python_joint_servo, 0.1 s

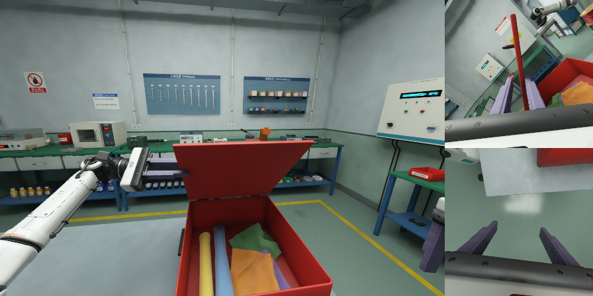R joints 112 97 -86 114 -81 115 -58, 296 -484 1022, 0 0 -100, 97 -23 0, 100. L joints 73 19 -31 47 -56 84 -106, 611 40 1178, -4 -100 -3, -78 5 -63, 27. Torso joints 332. Base. Head -8 14. Camera 163 -13 1352, 96 -13 -24, -14 -99 0
right.servo_j([1.963, 1.693, -1.502, 1.987, -1.422, 2.005, -1.015])
right.gripper.move(0.100)
left.servo_j([1.278, 0.326, -0.547, 0.829, -0.972, 1.472, -1.849])
left.gripper.move(0.027)
torso.move(0.332)
base.move(0.000, 0.000, 0.000)
head.move(-0.139, 0.243)

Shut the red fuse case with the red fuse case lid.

left.servo_j([1.240, 0.364, -0.550, 0.947, -0.978, 1.494, -1.879])
